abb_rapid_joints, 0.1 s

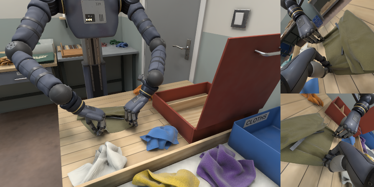R joints 50 28 -68 60 95 -55 -74, 565 -122 827, 5 0 -100, 4 100 1, 0, tips 15 40 124, 22 51 126, 4 48 126, -12 47 122, -28 49 109. L joints 46 16 -59 57 79 -58 -66, 572 40 828, 5 0 -100, -6 100 0, 0, tips 14 -41 125, 21 -52 126, 7 -50 126, -13 -47 122, -28 -49 110. Torso joints 809. Base. Camera 1165 -195 1304, -81 37 -46, 41 91 1
T_ROB_R: MoveAbsJ [49.5,27.8,-68.3,60.5,95.2,-55.0,-74.5], vmax, fine, tool0;
T_ROB_R: g_MoveTo 0.0;
T_ROB_R: Set_thumb [15.1,40.3,124.5];
T_ROB_R: Set_index [21.7,51.1,125.9];
T_ROB_R: Set_middle [4.0,48.1,125.9];
T_ROB_R: Set_ring [-12.4,46.9,121.6];
T_ROB_R: Set_little [-27.6,48.9,109.5];
T_ROB_L: MoveAbsJ [46.3,15.9,-58.8,57.1,79.4,-57.7,-66.4], vmax, fine, tool0;
T_ROB_L: g_MoveTo 0.0;
T_ROB_L: Set_thumb [13.6,-40.8,124.8];
T_ROB_L: Set_index [21.1,-51.8,126.1];
T_ROB_L: Set_middle [6.9,-50.4,125.8];
T_ROB_L: Set_ring [-12.7,-46.9,121.7];
T_ROB_L: Set_little [-28.1,-49.2,109.6];
Set_torso [808.7];
Set_base [0.0,0.0,0.0];

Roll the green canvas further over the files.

T_ROB_R: MoveAbsJ [50.6,25.9,-67.2,56.9,94.2,-53.5,-77.7], vmax, fine, tool0;
T_ROB_R: Set_thumb [20.3,77.2,104.1];
T_ROB_R: Set_index [18.7,29.8,115.8];
T_ROB_R: Set_middle [5.0,37.0,119.7];
T_ROB_R: Set_ring [-12.4,46.8,121.7];
T_ROB_R: Set_little [-27.7,48.8,109.5];
T_ROB_L: MoveAbsJ [47.3,14.7,-57.9,54.3,78.9,-55.4,-70.0], vmax, fine, tool0;
T_ROB_L: g_MoveTo 0.3;
T_ROB_L: Set_thumb [19.5,-78.9,103.8];
T_ROB_L: Set_index [18.9,-27.5,114.3];
T_ROB_L: Set_middle [5.1,-38.9,119.1];
T_ROB_L: Set_ring [-12.7,-46.8,121.7];
T_ROB_L: Set_little [-27.9,-50.0,109.5];
Set_base [0.1,0.0,0.0];
